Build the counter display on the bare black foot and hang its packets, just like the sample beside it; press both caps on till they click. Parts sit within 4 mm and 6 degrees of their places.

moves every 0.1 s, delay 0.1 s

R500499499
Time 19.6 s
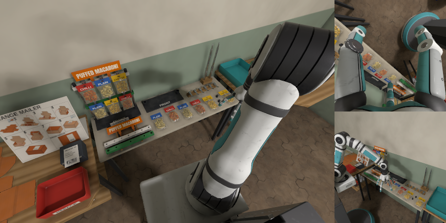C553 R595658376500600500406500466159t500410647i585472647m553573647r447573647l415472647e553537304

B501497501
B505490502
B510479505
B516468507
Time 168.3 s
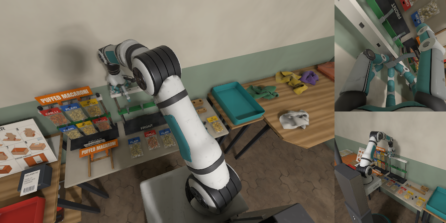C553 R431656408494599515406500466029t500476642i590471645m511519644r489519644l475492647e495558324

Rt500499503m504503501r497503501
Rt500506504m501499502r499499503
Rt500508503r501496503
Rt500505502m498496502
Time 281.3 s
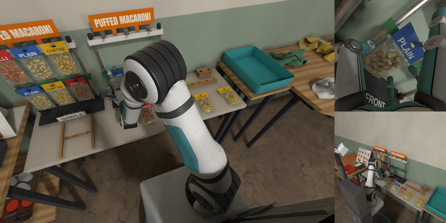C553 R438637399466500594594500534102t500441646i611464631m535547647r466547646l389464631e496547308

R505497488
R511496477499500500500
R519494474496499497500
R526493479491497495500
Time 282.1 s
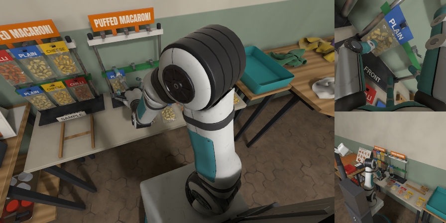C553 R457634388463527589592496539102t500441646i613464629m535547647r466547646l388464629e519533291

R542493501485498491500
R543493500485498490500
R542493501485499490500
R540494501485499490500
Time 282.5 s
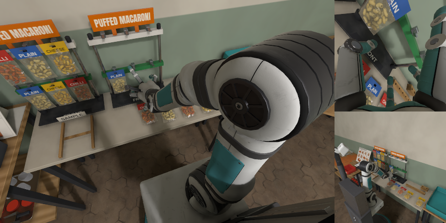C553 R473632389465548581590492543102t500441646i613464629m535547647r466547646l388464629e531530280

R530496501489499492500
R520498501493500495500
R516500501494500497500
R514499501495500497500
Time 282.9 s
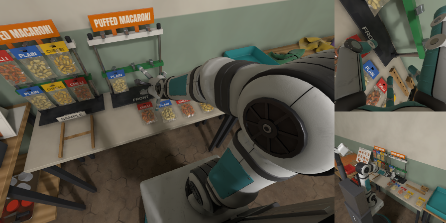C553 R484631389470563572588489546102t500441646i613464629m535547647r466547646l388464629e536529271

R514499501495499497500
R516499501495500496500
R527500501492501494500
R538501501487501491500
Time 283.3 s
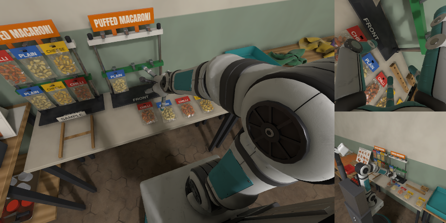C553 R493631389475572565587488547102t500441646i613464629m535547647r466547646l388464629e537529269

R545503502485502491500
R547505503484503492500
R549508502484504492500
R550511502484505493500
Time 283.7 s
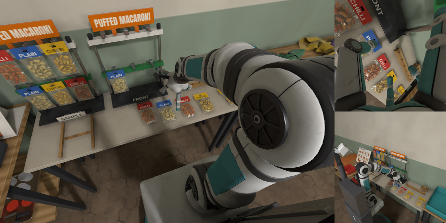C553 R510633390485586550587488548102t500441646i613464629m535547647r466547646l388464629e536529271

R551513502484506494500
R551515502485507495500
R551516502485507496500
R551516502485507497500
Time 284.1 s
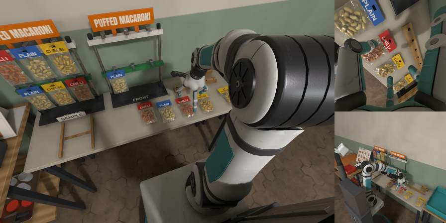C553 R532639390496596529590491542102t500441646i613464629m535547647r466547646l388464629e535530281

R551515502485507498500
R548515502485506498500
R537519503488504499500
R524522505491503500500
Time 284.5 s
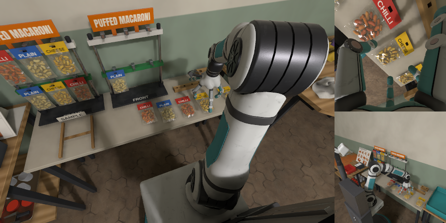C553 R555648391500600506594498535102t500441646i613464629m535547647r466547646l388464629e540534300

R512519505494501500500
R503514503
R499507501500500499500
R499502500
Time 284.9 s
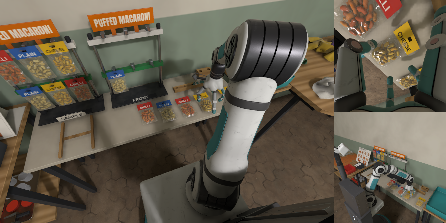C553 R558654392500600500594500534102t500441646i613464629m535547647r466547646l388464629e542537307

hold
hold
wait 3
R499499499
hold
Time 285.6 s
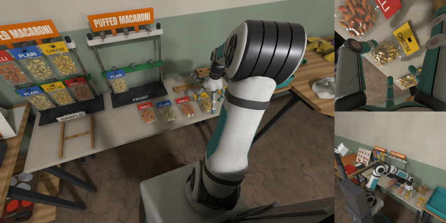C553 R558654393501600500594499534102t500441646i613464629m535547647r466547646l388464629e542537308

R500499499
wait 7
R500509500500501500500
R499519501500502500500
R499521501
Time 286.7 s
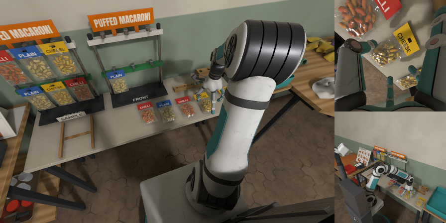C553 R557657393501600500594500533102t500441646i613464629m535547647r466547646l388464629e542538310

R500518500
R501515500
R501511499
R500505499
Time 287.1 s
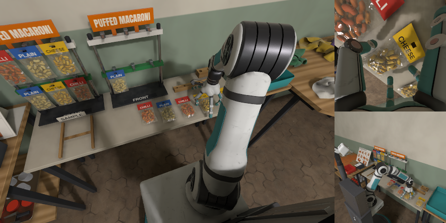C553 R557665393501600500595500532102t500441646i613464629m535547647r466547646l388464629e543540314

hold
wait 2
Rt500504500m498497500r502497500
Rt500507500m496495500r504494500
Rt500510500m494492500r506492500
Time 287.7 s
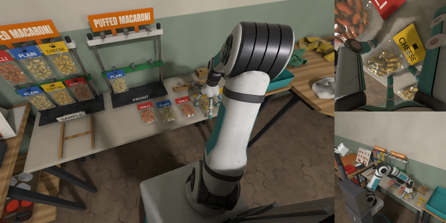C553 R557666393501600500595499532099t500443647i613464629m534546647r466546646l388464629e543540314

Rt500503500m499499500r501499500
Rt500504499i498501502m498497499r502497500l502500502
Ri494502505l505501504
Rt500505500m497496500r503496500l506502505
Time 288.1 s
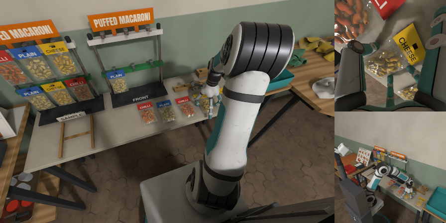C553 R557666393501600500595499532090t500448646i613464629m531543647r469543646l388464630e543540314

Ri494502505l506502505
Ri494502505l506502505
Rt500505499i494502505m498496499r502496499l506502504
Rt500505499i494502504m498496499l506502504
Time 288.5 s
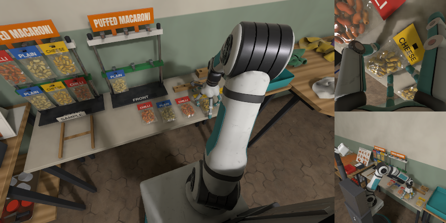C553 R557666393501600500595499532086t500449647i606466635m530542647r470541646l395466635e543540314

R501496499l506502504
R501491499
R499482498501501500500t500505499i498500501
R497472497503500500500
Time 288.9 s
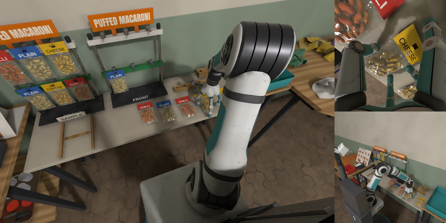C553 R557665393501600500595499532085t500450647i600468639m529541646r471540646l401468640e543540313

R490469498507499499500
R477471499513498499500
R468474501516496499500
R464477502517496499500
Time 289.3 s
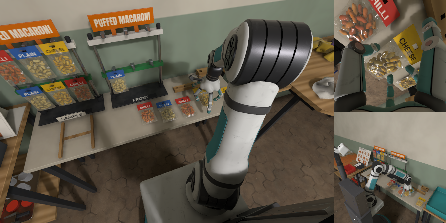C553 R550651393501599514594494534084t500450646i598468640m529541646r471540646l402468641e538533297

R463479503517496500500
R463480502517495502500
R465481502517495503500
R467483502517497503500m499496500r502496500
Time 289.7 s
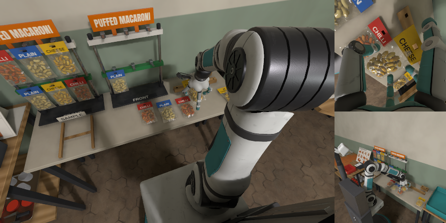C553 R536643395500593536592486537084t500450646i598468640m529540646r471540646l402468641e536530286

R468486502517497504500
R468489502517497505500
R470491502517498505500
R470493502517498506500
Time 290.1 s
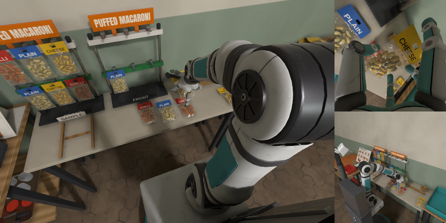C553 R521637396493581559591482537083t500450646i598468640m530540647r471540646l402468641e535529276

R470495503517498507500
R470496502516499508500
R470497502516499508500
R471498502516499509500
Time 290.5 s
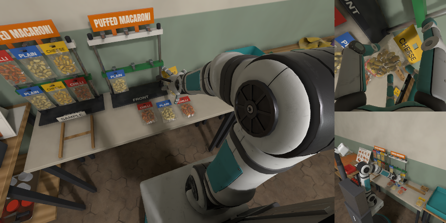C553 R508634398484563576592482534083t500450646i598468640m530540647r471539646l403468641e535529274

R471500502516499510500
R472501503515498510500
R473502503515498510500
R473502503515498510500
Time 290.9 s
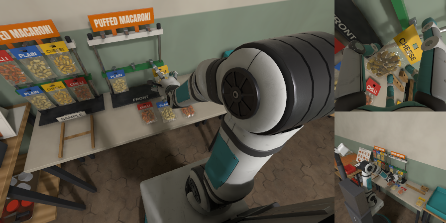C553 R495633399476541588594487532083t500450646i598468640m530539647r471539646l403468641e532530282

R473502503515498510500
R474502503515498510500
R477502502513498509500
R482501502511498508500
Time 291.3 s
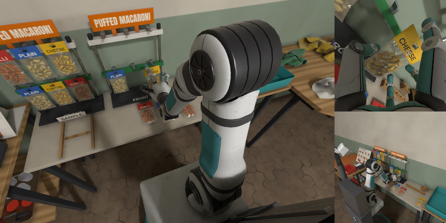C553 R481634401469514594595496532083t500450646i598468640m530539647r471539646l403468641e521535302

R487500501509498506500
R490500501506499504500
R494500501503500502500
hold
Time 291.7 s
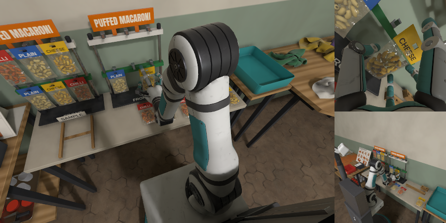C553 R476634401466501594594499534083t500450646i598468640m530539647r471539646l403468641e516539308

R501499499501500500500
hold
R501499500
hold
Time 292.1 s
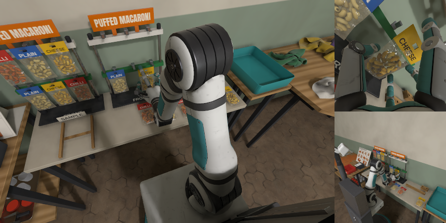C553 R475634401466500594594499534083t500450646i598468640m530539647r471539646l403468641e515540309

hold
R502498500
hold
Rm498498500r501497500
hold
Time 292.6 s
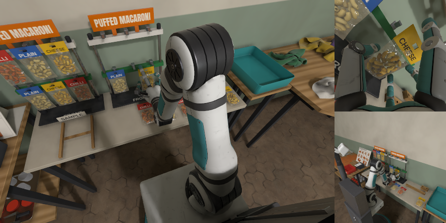C553 R475634402466500594594499534083t500450646i598468640m530540647r471539646l403468641e515540309

hold
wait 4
Rt500505499m498496499r502496499
R495499499
R483499496
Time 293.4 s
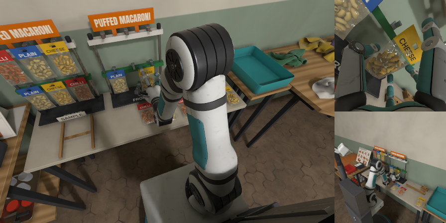C553 R475634402466500594594499534083t500450646i598468640m529540647r471539647l403468641e515540309

R475499495
R472499496
R477499499
R486500505
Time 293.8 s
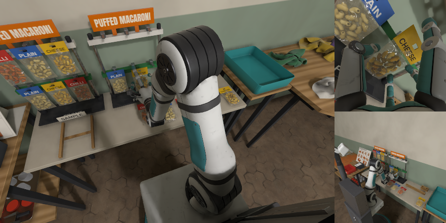C553 R464634400467500594594499533082t500451646i598468640m529539647r471539646l403468641e509541308

R494500509
R498502508
R500502504
R501500501
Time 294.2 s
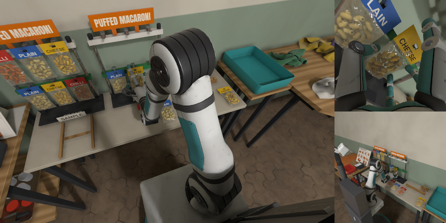C553 R461635403467500594594499533082t500451646i598468640m529539646r471539646l403468641e508542310

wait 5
R501499499
hold
Rt500505500m500496500
hold
hold
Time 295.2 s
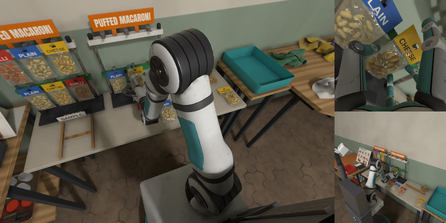C553 R461635403466500594594499534082t500451646i598468640m529539647r471539646l403468641e508542310

hold
hold
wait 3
R499501504t500503500m499498500r501498500
R498503509t500501500m500499500r500499500
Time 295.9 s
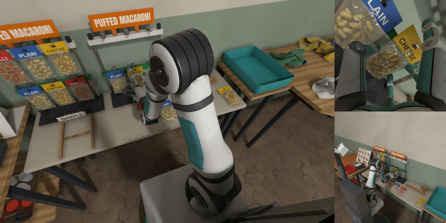C553 R461635403466500594594499534082t500451647i598468640m530539647r472539646l403468641e508543310

R498503510t500499500m500501500r500501500
R499502508m501501500r499501500
R500501504t500499500m501501500r499501500
Rt500499500m501501500r499501500
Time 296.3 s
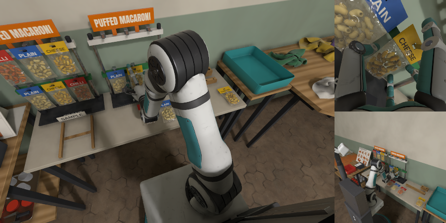C553 R459637407466500594594499534085t500449647i598468640m530540647r471540646l403468641e506545313

R502499499t500496500m503504500r497503500
R503499499t500492499i506498496m505506500r495506500l493498495
R504499498i510497493m504506499r495507500l489497493
R504499497t500496500i511497492m503504500l489497492
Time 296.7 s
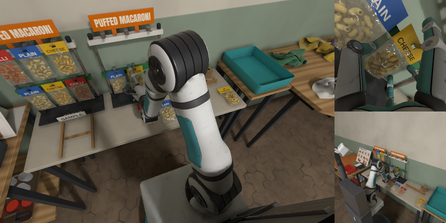C553 R460637407466500594594499534098t500442646i603466637m534545647r467545646l397467637e507545313

R503499498i509497493l491497493
hold
Ri503499497m500501500
Rl497499497
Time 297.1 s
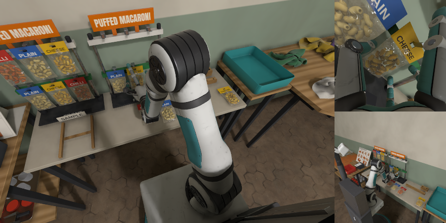C553 R461637407466500594594499534102t500441647i612464630m535547647r466547646l390464632e507544313

Ri501500499
R502498498i504499497
R505497488i504499496l497499497
R509496477499499500500i502499498l497499497
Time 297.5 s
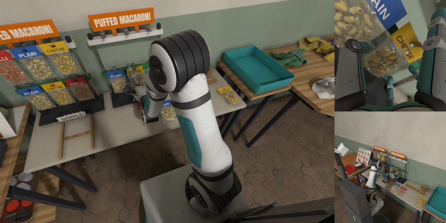C553 R462637405466500594594499534102t500441647i612464630m535548647r466547646l389464631e507544312

R510496474494498500500
R510497476488497499500
R508498481484497499500
R507499485482497499500
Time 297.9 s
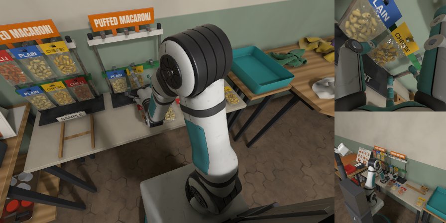C553 R465636395463515592593504537102t500441647i613463629m535548647r466548646l389464631e516536300

R505499488482497498500
R505499490482497497500
R505500490482497497500
R505500490482498497500
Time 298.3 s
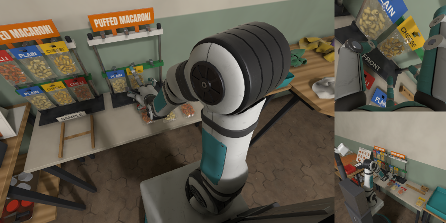C553 R467637391460537584592510539102t500441647i613463629m535548647r466548646l389464631e524532290

R505499491481498496500
R504499491482498495500
R505501491482498494500
R504501491482498494500
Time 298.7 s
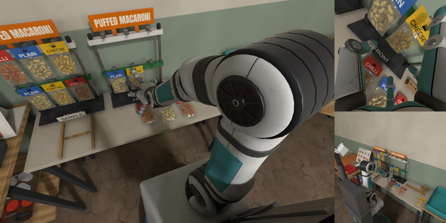C553 R468638386462563567591514539102t500441647i613463629m535548647r466548646l389464631e532530279

R503501491484499494500
R503501492485499493500
R504502493485499492500
R504502492485499492500
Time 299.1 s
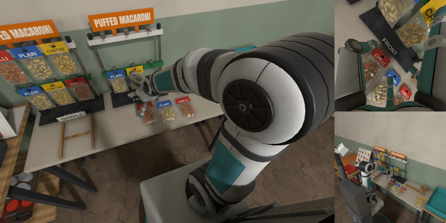C553 R470639382469581550592513537102t500441647i613463629m535548647r466548646l389464631e532530279

R504503491484499492500
R504504490484499491500
R504505490484500490500
R504506489484500490500
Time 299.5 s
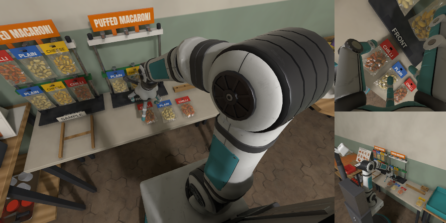C553 R472641377479592532593509536102t500441647i613463629m535548647r466548646l389464631e530530282

R505509488485499490500
R505513488485499490500
R504516490486499491500
R503519494489500492500
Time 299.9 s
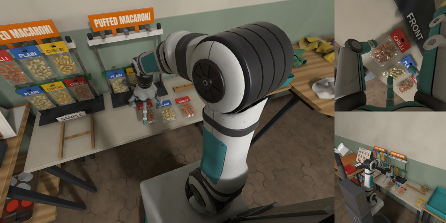C553 R474646372494599509594502535102t500441647i613463629m535548647r466548646l389464631e525532290

R502518498493500495500
R500515502496500498500
R500509502
hold
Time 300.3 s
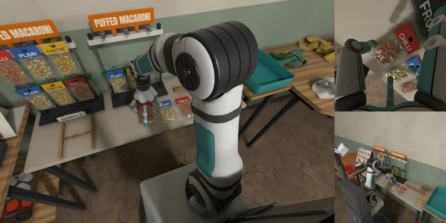C553 R474654371501600500594500535102t500441647i613463629m535548647r466548646l389464631e519535299

hold
R501499500
hold
hold
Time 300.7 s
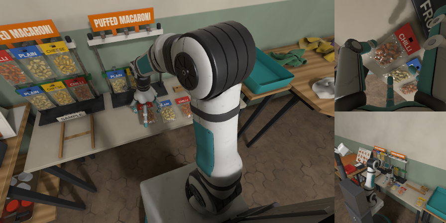C553 R474654371500600500594500535102t500441647i613463629m535548647r466548646l389464631e519535300

hold
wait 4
R502509501
R502518503
R502521503500501500500
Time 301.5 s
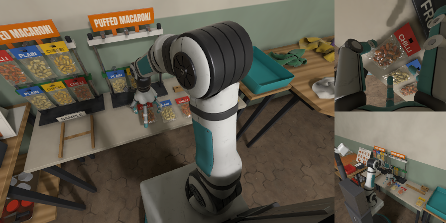C553 R474657372500600500594500535102t500441647i613463629m535548647r466548646l389464631e518536301

R501519502
R501515500
R501511500
R501506499
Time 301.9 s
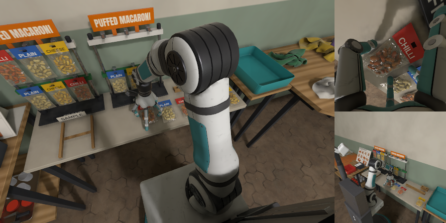C553 R474665373500600500594500534102t500441647i613463629m535548647r466548646l389464631e516538305

hold
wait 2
Rt500502500m499499500r501498501l499499498
Rt500505500m497496500r503496501
Rt500508500m495493500r505493500
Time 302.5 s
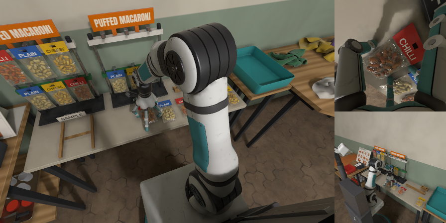C553 R474666373500600500594500534101t500442647i613463629m535548647r466547647l390464631e515538306

Rt500510500m494491500r506491500
Rt500502499m499498499r501498499l496499497
Rt500504499i497501502m498497499r502497499l498500499
Ri495502504m499498499l501501501
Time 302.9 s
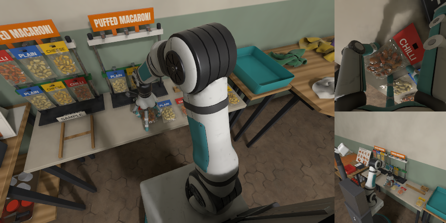C553 R474666373500600500594500534089t500447647i613463629m531542647r470542647l390464632e515538306

Rt500506500i494502505m498497500r502497500l504502504
Ri494502505r502497500l504501504
Rt500505499i494502505m498497500r502496500l503501502
Ri494502505m497496500
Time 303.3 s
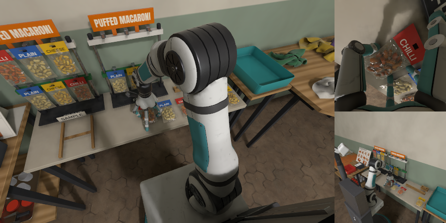C553 R474666373500600500594500534087t500449647i606466635m530542647r470542647l394466635e515538306

R501498500i494502504
R501493500
R502485499
R503477499503500502500i498501501m499497499l496499497
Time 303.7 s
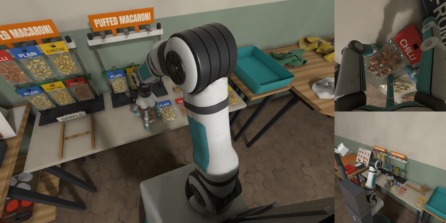C553 R474664373500600500594500534085t500450646i599468640m529541647r470541647l400467640e516537304

R506472500506500503500
R510474504510501505500
R513480508514502507500
R515485511516502508500t500505500r502496500
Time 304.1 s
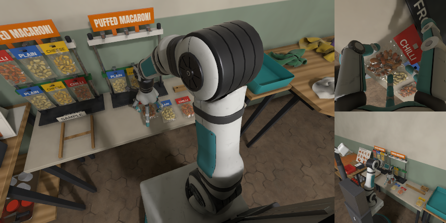C553 R476655374496600509594501534084t500450646i598468641m529540646r471540647l399467639e522534297

R516488513517501507500
R516489513517501507500
R516488513517502507500
R517488514518502506500
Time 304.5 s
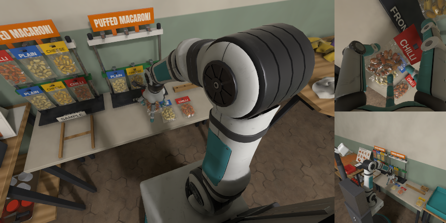C553 R482649380485593533595504532084t500451647i597468641m529540646r471540647l398467639e529531286

R517489514518502506500
R516490514518502506500
R514491514517501506500
R511492512515500504500
